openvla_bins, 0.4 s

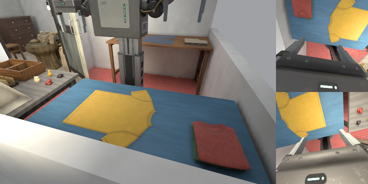R -311 -302 683, 1 84 54, -94 -18 29, 110. L 160 -270 516, 1 84 54, -94 -18 29, 110. Base. Camera 527, -1 -84 -54

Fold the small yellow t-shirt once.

128 128 128 128 128 128 255 162 134 136 124 119 124 255 128 128 128
